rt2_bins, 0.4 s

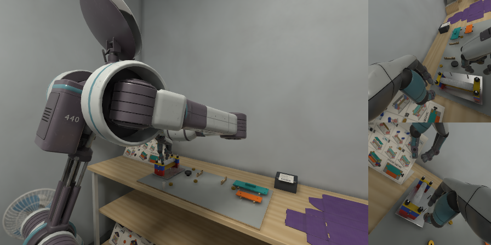R 534 206 148, 4 2 -100, 99 16 4, 11, tips 22 36 153, 23 81 155, 9 53 84. L 634 348 228, 0 0 -100, -80 60 0, 20, tips 22 -38 152, 30 -77 154, 6 -79 154. Camera -242 -659 550, 73 67 -14, 68 -73 4

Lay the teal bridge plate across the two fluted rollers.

0 127 55 134 127 128 128 231 127 128 128 128 128 128 128 128 130 149 59 113 129 128 152 203 127 129 129 128 126 129 128 127 128
